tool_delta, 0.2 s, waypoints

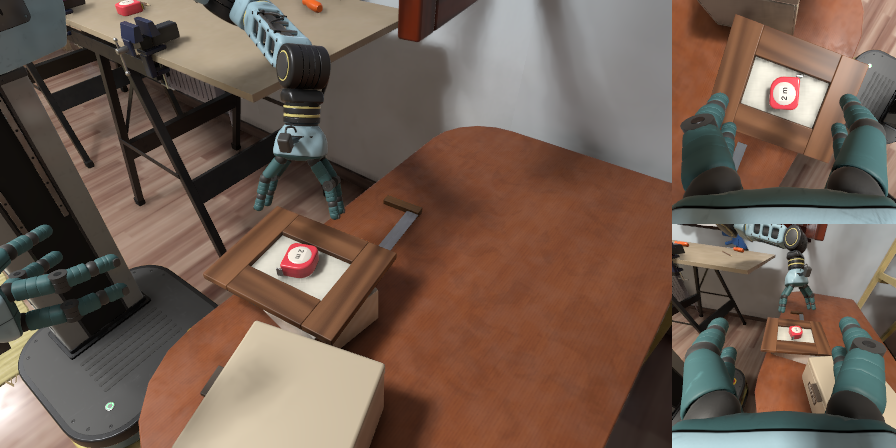R -317 367 364, 53 20 82, 85 -11 -52, 112, tips 19 -66 131, 19 66 131, -19 66 131, -19 -66 131. L -90 497 604, -10 90 -43, -97 0 23, 112, tips 19 66 131, 19 -66 131, -19 -65 131, -19 66 131. Camera 697, -4 67 74, 100 6 0

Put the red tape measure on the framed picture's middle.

R500500500500500500500 L489500478499500500500t500500500i500499500m500500500r500500500
